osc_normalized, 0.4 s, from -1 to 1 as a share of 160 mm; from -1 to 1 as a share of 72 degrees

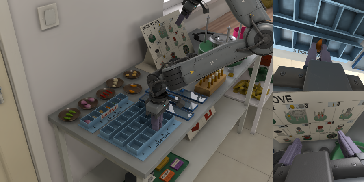R 349 -277 255, 48 -7 -87, 8 -99 12, 94. L 94 348 37, 0 0 -100, 6 -100 0, 13. Base. Camera -356 1075 739, 51 -67 -53, -80 -60 0

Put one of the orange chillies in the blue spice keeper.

[0.000, 0.000, 0.000, 0.000, 0.000, 0.000, -1.00, -0.002, 0.000, -0.086, 0.000, 0.000, 0.000, 0.65, 0.000, 0.000, 0.000]
